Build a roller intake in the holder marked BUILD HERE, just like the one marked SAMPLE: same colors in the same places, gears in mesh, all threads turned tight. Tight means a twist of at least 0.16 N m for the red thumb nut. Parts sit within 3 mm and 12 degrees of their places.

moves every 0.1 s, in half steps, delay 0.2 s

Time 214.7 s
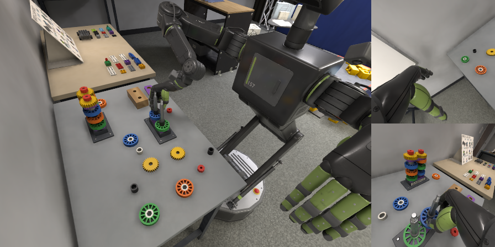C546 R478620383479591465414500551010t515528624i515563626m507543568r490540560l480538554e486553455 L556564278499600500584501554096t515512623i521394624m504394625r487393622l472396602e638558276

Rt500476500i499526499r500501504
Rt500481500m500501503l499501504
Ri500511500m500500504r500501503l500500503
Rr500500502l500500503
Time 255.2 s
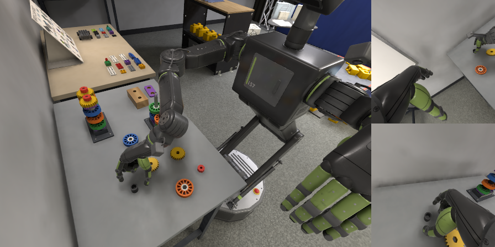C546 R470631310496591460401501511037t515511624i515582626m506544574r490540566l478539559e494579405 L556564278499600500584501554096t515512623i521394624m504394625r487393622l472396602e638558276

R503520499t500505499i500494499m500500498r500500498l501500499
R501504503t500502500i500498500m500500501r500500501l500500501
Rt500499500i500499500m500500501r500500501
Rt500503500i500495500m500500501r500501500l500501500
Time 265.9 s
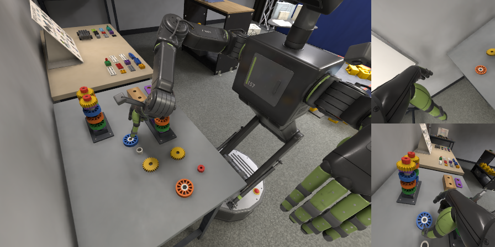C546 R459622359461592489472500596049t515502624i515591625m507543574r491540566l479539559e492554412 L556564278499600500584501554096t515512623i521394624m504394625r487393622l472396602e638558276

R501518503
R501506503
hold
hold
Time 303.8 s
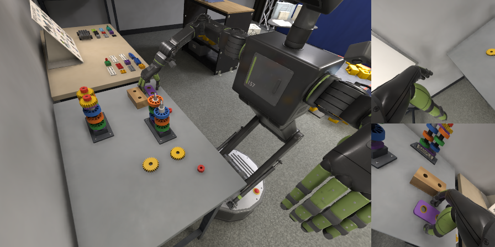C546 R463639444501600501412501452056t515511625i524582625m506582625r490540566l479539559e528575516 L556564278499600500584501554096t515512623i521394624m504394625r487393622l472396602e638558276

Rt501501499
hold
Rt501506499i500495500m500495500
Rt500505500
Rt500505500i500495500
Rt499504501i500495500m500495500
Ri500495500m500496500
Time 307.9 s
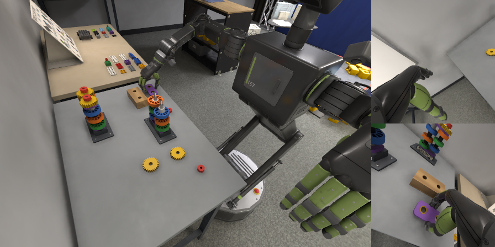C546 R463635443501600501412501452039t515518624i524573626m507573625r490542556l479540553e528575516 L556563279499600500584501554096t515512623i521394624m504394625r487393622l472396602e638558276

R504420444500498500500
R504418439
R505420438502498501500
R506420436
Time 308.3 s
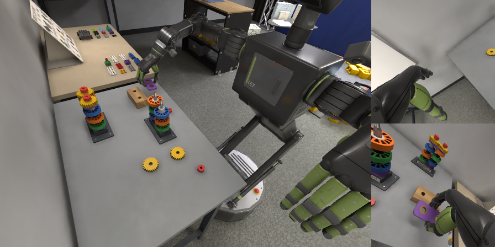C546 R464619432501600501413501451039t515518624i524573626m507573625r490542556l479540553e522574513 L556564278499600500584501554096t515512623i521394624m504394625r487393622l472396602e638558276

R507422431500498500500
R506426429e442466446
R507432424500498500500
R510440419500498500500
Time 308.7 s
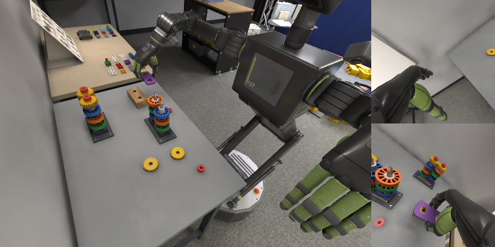C546 R465602417501600501414501449039t515518624i524573626m507573625r490542556l479540553e510570504 L556564278499600500584501554096t515512623i521394624m504394625r487393622l472396602e638558276

R509452412500498500500
R509464409500498500500
R510480407
R509494412497498501500e468474426
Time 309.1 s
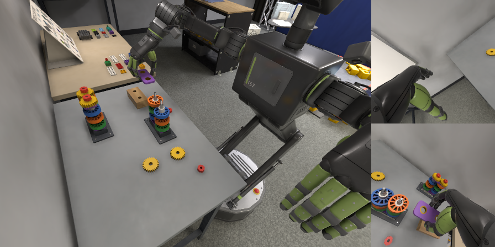C546 R467590399501600501415501448039t515518624i524573626m507573625r490542556l479540553e497561488 L555564278499600500584501554096t515512623i521394624m504394625r487393622l472396602e638558276

R507504431
R506506452499498502500
R505506473
R504504486
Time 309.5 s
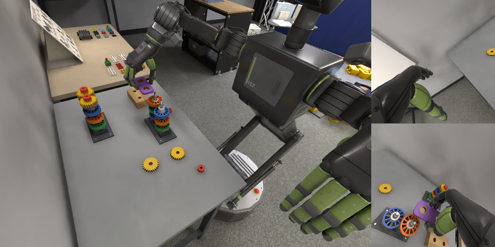C546 R468590381501600501415501447039t515518624i524573626m507573625r490542556l479540553e490556472 L555564278499600500584501554096t515512623i521394624m504394625r487393622l472396602e638558276

hold
hold
hold
hold
hold
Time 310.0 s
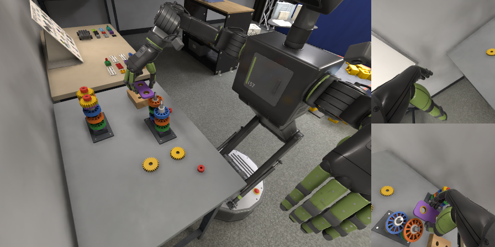C546 R469591378500600501415501447039t515518624i524573626m507573625r490542556l479540553e488555468 L556564278499600500584501554096t515512623i521394624m504394625r487393622l472396602e638558276

R501498503
R501498506
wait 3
R523498497
R545502492
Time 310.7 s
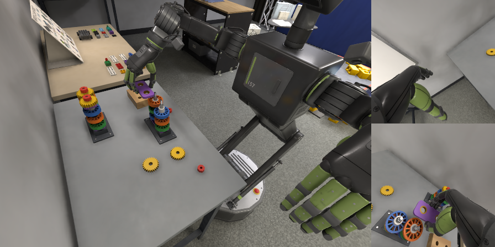C546 R469591379500600501415501447039t515518624i524573626m507573625r490542556l479540553e489555468 L556564278499600500584501554096t515512623i521394624m504394625r487393622l472396602e638558276

R558506489
R558512489
R539520494
R517526499
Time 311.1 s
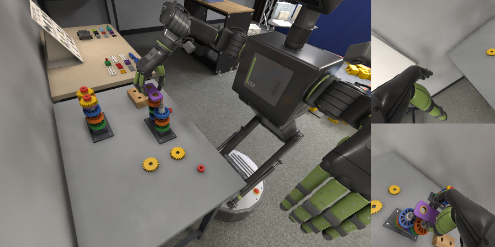C546 R478592377500600501415500447039t515518624i524573626m507573625r490542556l479540553e488555466 L556564278499600500584501554096t515512623i521394624m504394625r487393622l472396602e638558276

R504528500
R501530503
R502530504
R502526504
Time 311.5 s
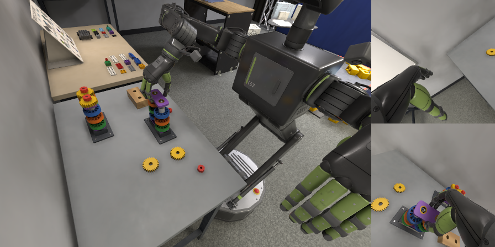C546 R482598376500600501415501447039t515518624i524573626m507573625r490542556l479540553e487556465 L555564278499600500584501554096t515512623i521394624m504394625r487393622l472396602e638558276

R501514503
hold
hold
Rt501509499i499495499m500497499l500499501
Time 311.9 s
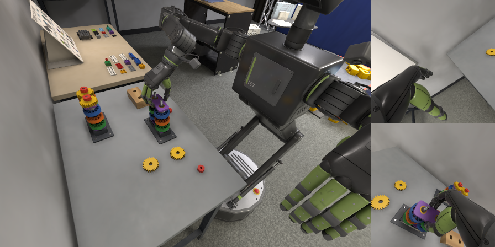C546 R482603376500600501415501447039t515518624i524573626m507573625r490542556l479540553e487559465 L556564278499600500584501554096t515512623i521394624m504394625r487393622l472396602e638558276

Rt500503500i500498500m500499500l500500501
Rt500499500i500501500m500501500l500501500
Rt500497500i500503500m500503500l500501500
Rt500495500i500505500m500505500
Rt500494500i500508500m500506500r500498503l500500502
Rt500497500i500506500r500498507l500500503
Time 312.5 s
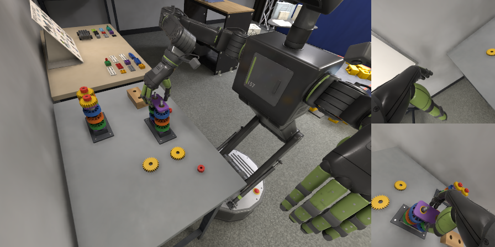C546 R482603376500600501415501447044t515516624i524575626m507575625r490543556l478540553e487559465 L555564278499600500584501554096t515512623i521394624m504394625r487393622l472396602e638558276

Ri500503499
R502494501t500501500r500500503
R502474501r500500502l501500502
R502452501r500500502
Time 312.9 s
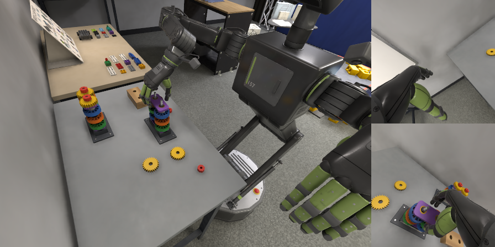C546 R482603376500600501415501447053t515512624i524581625m507580625r490540563l478540556e487559465 L555564278499600500584501554096t515512623i521394624m504394625r487393622l472396602e638558276

R506442494e505466491
R513444487r500500502l500500502
R519460477
R522480469
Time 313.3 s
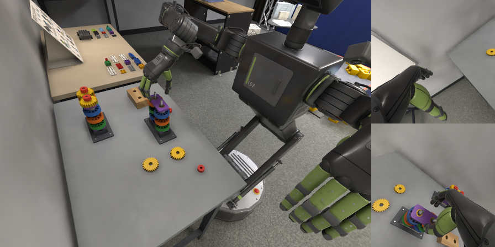C546 R483593375500600501415501447053t515513624i524581625m507580625r490541564l479540558e488554464 L556564278499600500584501554096t515512623i521394624m504394625r487393622l472396602e638558276

R514492481l500499501
hold
R501498503
hold
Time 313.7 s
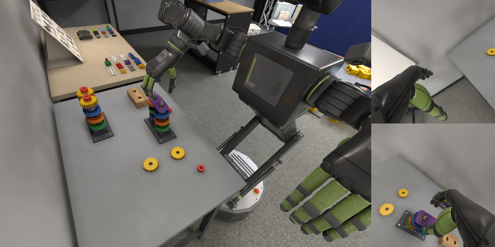C546 R486589370500600501415501447053t515513624i524581625m507580625r490540566l478539559e487550458 L556564278499600500584501554096t515512623i521394624m504394625r487393622l472396602e638558276

Ri500500501l501500500
Rt500498500i499503501m499495499
Rt500490501i497512502m498483489
Rt500481500i494519500m499469472
Rt500478499i494520498m500469458
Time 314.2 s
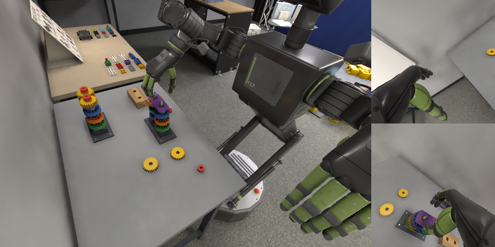C546 R486589370500600501415501447053t515513624i524582626m506580625r490540566l479539560e487550457 L556564278499600500584501554096t515512623i521394624m504394625r487393622l472396602e638558276

Ri494512497m502483464
Rm501494478
hold
Rm500499496
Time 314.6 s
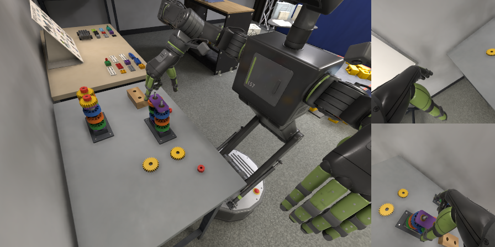C546 R486589370500600501415501447069t515490624i517604625m506545584r490540566l479539560e487550457 L556564278499600500584501554096t515512623i521394624m504394625r487393622l472396602e638558276

R503498499t500510501i500495501
R512502488t500515501i500488501
R522510471498500499500i500487501
R531528458498502499500t500505500i500494500
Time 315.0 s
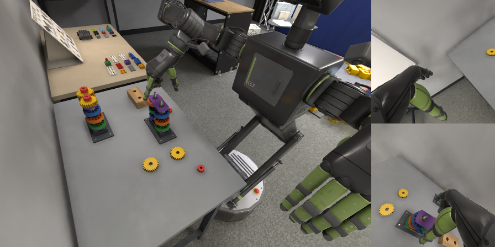C546 R486589370500600501415501447068t515490624i515604624m506544575r490540566l479539560e487550457 L556564278499600500584501554096t515512623i521394624m504394625r487393622l472396602e638558276

R535548451497504498500t500503500i500497500
R535564454495504497500t500501500
R532576459
R529580464494502499500t500499500
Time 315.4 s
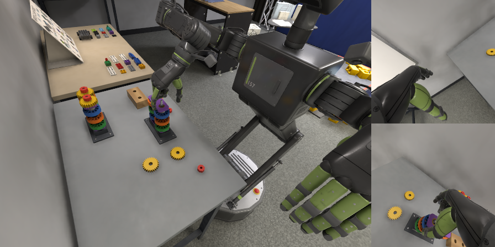C546 R492596361501600500415501448050t515503624i515592625m506544574r490540566l479539560e486551447 L556564278499600500584501554096t515512623i521394624m504394625r487393622l472396602e638558276

R527582467494504499500
R522580471495504497500
R520574475497504498500
R515558483
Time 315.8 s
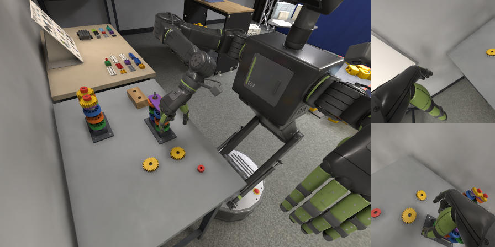C546 R499614352503600496413501450049t515503624i515591625m506544574r490540566l479539560e484559436 L556564278499600500584501554096t515512623i521394624m504394625r487393622l472396602e638558276

R509540489497500501500
R505524496
R502514501
R501504503
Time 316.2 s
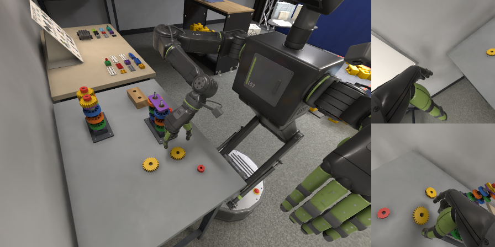C546 R502627347504600494413501452050t515503624i515591625m506544574r490540566l479539560e484567429 L556564278499600500584501554096t515512623i521394624m504394625r487393622l472396602e638558276

R501500503
hold
hold
R503514495500502500500
R506532490
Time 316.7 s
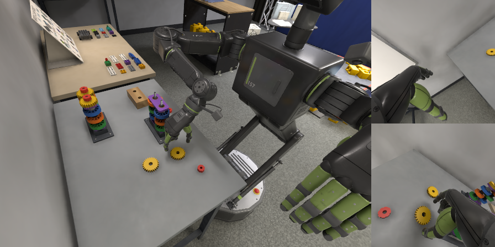C546 R502629347504600494413500451050t515503624i515591625m506544574r490540566l479539560e484568429 L556564278499600500584501554096t515512623i521394624m504394625r487393622l472396602e638558276

R505538491
R502534497
R502524501
R501512503
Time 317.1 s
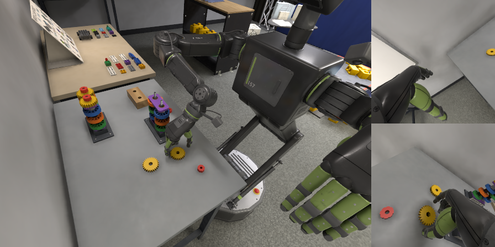C546 R503635345504600494412501452050t515503624i515591625m506544574r490540566l479539560e485572426 L556564278499600500584501554096t515512623i521394624m504394625r487393622l472396602e638558276

R501504503
hold
hold
R501500503
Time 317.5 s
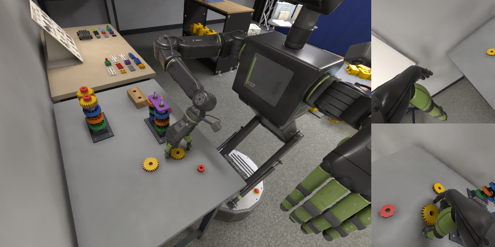C546 R503639345504600494412501452050t515503624i515591625m506544574r490540566l479539560e485574425 L556564278499600500584501554096t515512623i521394624m504394625r487393622l472396602e638558276

hold
R501500503
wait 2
R501498503t500505500i500494500
hold
R501496503t500505500i500494500
Rt500505500i500494500
Rt500505500i500494500
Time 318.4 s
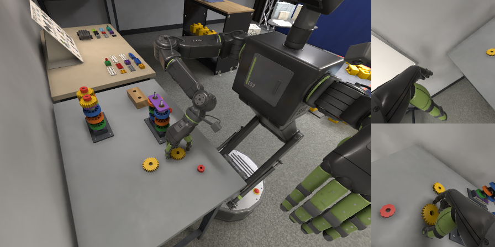C546 R503639345504600494412501452045t515505624i515587625m506544574r490540566l479539560e485574425 L556564278499600500584501554096t515512623i521394624m504394625r487393622l472396602e638558276

Ri500495500
Rt500504500i500495500
Rt500499500i500499500
Rt500504500i500495500m500500499l500500499
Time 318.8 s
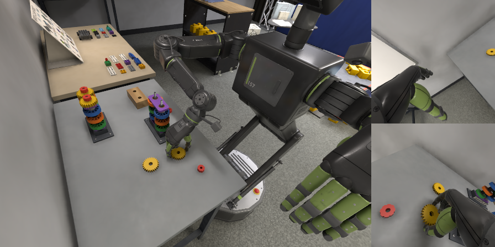C546 R503639345504600494412501452036t515511624i515580625m506544574r490540566l479539560e485574425 L556564278499600500584501554096t515512623i521394624m504394625r487393622l472396602e638558276

Rt501509500i501492500m500500497r500500497l500500497
Rl501500497
Rt501510499i501491499m500500497r500500497
Rm500500497r500500497l501501497
Rm500500497
Rr500500498l501499499
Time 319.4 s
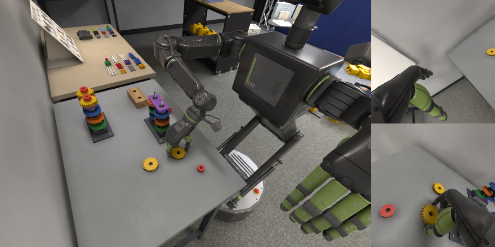C546 R503639345504600494412501452034t515512624i515579626m506544571r490540563l479539557e485574425 L556564278499600500584501554096t515512623i521394624m504394625r487393622l472396602e638558276

Rl501499499
Rm500500499
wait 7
R496478507
R491454511500498500500
R482430517500496500500
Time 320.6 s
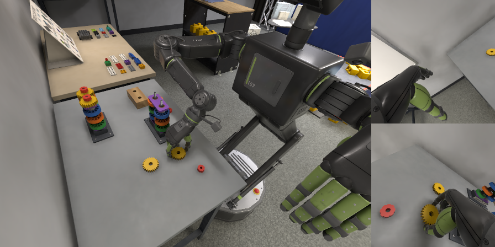C546 R503639345504600494412501452034t515512624i515579625m506544568r491540560l480539554e485574425 L556564278499600500584501554096t515512623i521394624m504394625r487393622l472396602e638558276

R478414524500492500500
R473406528500490500500e498442553
R472404530500490500500
R470402531500492500500
